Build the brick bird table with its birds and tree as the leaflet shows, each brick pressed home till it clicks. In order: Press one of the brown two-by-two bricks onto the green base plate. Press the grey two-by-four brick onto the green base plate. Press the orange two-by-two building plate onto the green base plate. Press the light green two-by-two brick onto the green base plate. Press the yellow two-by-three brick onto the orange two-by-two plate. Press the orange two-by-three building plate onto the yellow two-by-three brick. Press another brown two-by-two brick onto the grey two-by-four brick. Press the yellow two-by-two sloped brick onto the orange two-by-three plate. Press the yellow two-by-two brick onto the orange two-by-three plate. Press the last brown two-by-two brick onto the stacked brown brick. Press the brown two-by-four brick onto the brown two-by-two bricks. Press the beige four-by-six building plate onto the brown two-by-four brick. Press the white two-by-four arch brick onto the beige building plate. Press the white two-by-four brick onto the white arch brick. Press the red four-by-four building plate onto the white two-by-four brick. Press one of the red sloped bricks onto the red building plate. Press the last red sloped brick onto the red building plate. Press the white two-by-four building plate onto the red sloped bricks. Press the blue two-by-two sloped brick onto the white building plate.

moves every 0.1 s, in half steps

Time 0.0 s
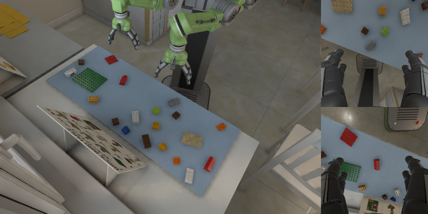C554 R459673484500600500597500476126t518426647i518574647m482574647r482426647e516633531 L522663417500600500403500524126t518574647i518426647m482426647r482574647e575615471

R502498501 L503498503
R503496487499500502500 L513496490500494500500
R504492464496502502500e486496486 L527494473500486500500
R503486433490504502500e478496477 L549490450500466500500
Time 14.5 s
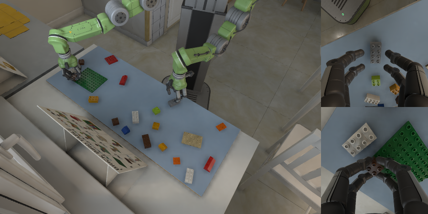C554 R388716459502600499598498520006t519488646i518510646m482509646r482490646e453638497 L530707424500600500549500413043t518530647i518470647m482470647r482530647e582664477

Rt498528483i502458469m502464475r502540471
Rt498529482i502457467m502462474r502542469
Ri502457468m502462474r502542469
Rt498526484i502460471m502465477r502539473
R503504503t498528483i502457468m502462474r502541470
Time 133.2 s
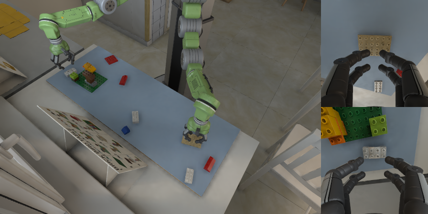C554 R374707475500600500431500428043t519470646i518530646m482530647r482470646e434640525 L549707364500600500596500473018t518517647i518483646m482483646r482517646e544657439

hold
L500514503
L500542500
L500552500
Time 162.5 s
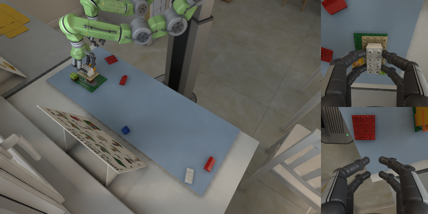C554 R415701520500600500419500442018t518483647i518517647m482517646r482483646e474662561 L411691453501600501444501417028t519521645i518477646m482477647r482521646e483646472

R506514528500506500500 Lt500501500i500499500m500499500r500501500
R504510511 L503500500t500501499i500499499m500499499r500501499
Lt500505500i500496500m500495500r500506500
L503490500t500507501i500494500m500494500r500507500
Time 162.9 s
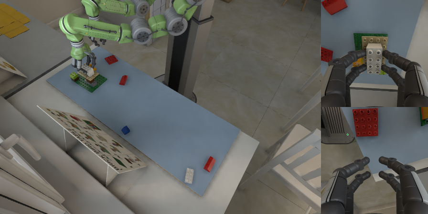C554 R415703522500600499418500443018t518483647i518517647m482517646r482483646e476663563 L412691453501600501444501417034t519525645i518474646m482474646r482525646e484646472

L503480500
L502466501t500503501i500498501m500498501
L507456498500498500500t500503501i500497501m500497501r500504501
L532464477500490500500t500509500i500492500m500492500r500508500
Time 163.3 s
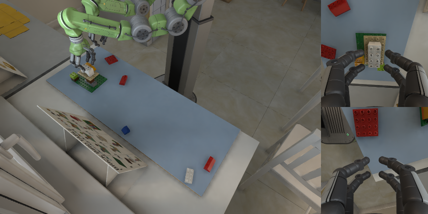C554 R415703522500600499418500443018t518483647i518517647m482517646r482483646e476663563 L413684452501600501445501416044t519530647i518470647m482470647r482530647e483642472

L564480454501480498500t500514500i500487500m500487500r500513500
L590490434501464498500t500514500i500485500m500485500r500514500
L606496422500448500500
L613500417500436500500r500506500
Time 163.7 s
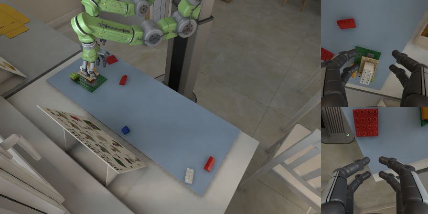C554 R415703522500600499418500443018t518483647i518517647m482517646r482483646e476663563 L432682438499600501472501404074t519545647i518455647m482455647r482544647e496645468

L613504417500430497500i500498500
L610508417500424497500
L609510418500420497500
L611512418500416497500
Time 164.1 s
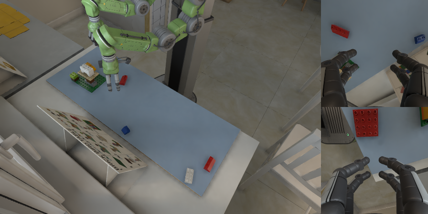C554 R415703522500600499418500443018t518483647i518517647m482517646r482483646e476663563 L455684421499600501528501404075t519545647i518454647m482454647r482546647e510649465

L611512418500414497500
L611514418500412497500
L611514418500410497500
L611516418498408499500
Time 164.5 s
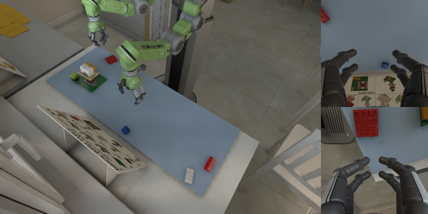C554 R415703522500600499418500443018t518483647i518517647m482517646r482483646e476663563 L479687404499600501580502440075t519545647i518454647m482454647r482546647e521651461

L610516420498410499500
L610518420500410497500
Re500490500 L610518420498412496500
L610518420497414497500
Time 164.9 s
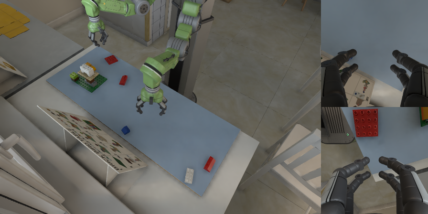C554 R415703521500600500418500443018t518483647i518517647m482517646r482483646e476663563 L502691387500600501600500501075t519545647i518454647m482454647r482546647e527655454

L610518420498416499500
L610518420498420499500
L607518420497424497500
L609518421497430497500
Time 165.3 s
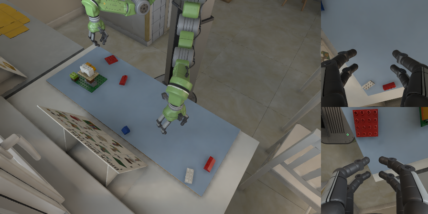C554 R415703521500600499418500443018t518483647i518517647m482517646r482483646e477662563 L525695370500600501583500556075t519545647i518454647m482454647r482546647e534659442

L609518421498436499500
L609520421498446499500
L605520423497458497500
L589518436496476499500
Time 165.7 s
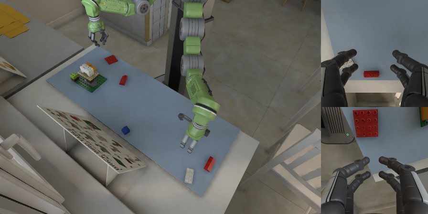C554 R415703521500600500418500443018t518483647i518517647m482517646r482483646e477662563 L548701354500600502558498582075t519545647i518454647m482454647r482546647e543657429

L569514451
L547510468
L525504482
L511500493
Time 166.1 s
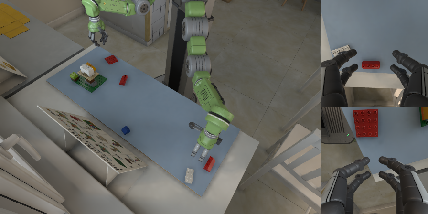C554 R415703521500600500418500443018t518483647i518517647m482517646r482483646e477662563 L556703347500600501556500583075t519545647i518454647m482454647r482546647e548652423

L504498498498500499500
hold
hold
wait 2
R500500503 L499496504
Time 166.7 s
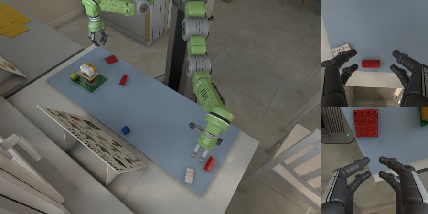C554 R415703521500600500418500443018t518483647i518517647m482517646r482483646e477662563 L556703347500600500556500583075t519545647i518454647m482454647r482546647e548652423

R499500504 L498496506
hold
hold
hold
B499504500
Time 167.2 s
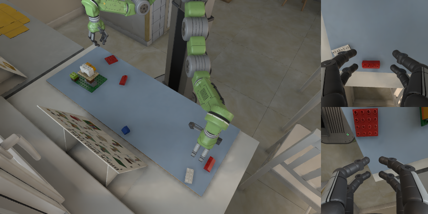C554 R415703522500600500418500443018t518483647i518517647m482517646r482483646e476662563 L556703348500600500556500583075t519545647i518454647m482454647r482546647e548652423

B495515500
B490528500
R508496496502500501500 B487537500
B486538500
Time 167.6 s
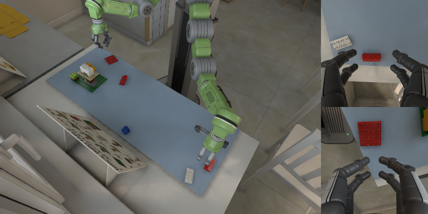C554 R423703516500600499418500443018t518483647i518517647m482517646r482483646e485662557 L564702342501600500556500583075t519545647i518454647m482454647r482546647e557652417

B489531500
B494517499
hold
hold
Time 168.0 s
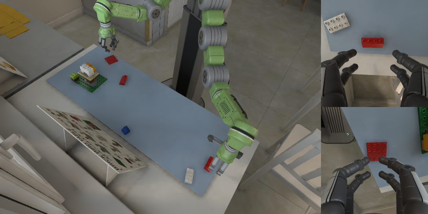C554 R432702509499600501418500443018t518483647i518517647m482517646r482483646e492662551 L573704335500600501556500583075t519545647i518454647m482454647r482546647e564653411

hold
hold
hold
hold
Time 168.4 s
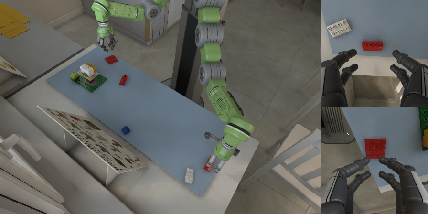C554 R430703510500600500418500443018t518483647i518517647m482517646r482483646e492662551 L571703336500600500556500583075t519545647i518454647m482454647r482546647e563652411

hold
hold
hold
hold
